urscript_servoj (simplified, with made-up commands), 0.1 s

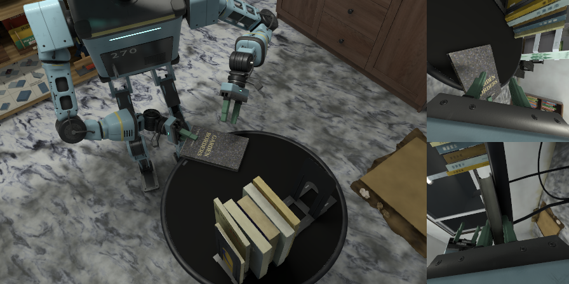R joints 60 15 -104 95 -72 -59 17, 369 108 10, 78 63 0, 0 -1 -100, 20. L joints 17 56 -7 141 44 -51 -107, 420 230 135, 63 -47 -62, 17 -69 70, 50. Torso joints 373. Base. Camera 1188 -82 1100, -57 19 -80, 35 94 -3
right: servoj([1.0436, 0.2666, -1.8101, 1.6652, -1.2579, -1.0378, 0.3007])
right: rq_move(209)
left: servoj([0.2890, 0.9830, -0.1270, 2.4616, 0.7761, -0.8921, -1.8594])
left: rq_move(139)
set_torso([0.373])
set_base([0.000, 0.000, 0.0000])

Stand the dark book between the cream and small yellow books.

right: servoj([1.0824, 0.3107, -1.8047, 1.7616, -1.1978, -1.0215, 0.2432])
right: rq_move(254)
left: servoj([0.2489, 0.9463, -0.1193, 2.4591, 0.7704, -0.8279, -1.8593])
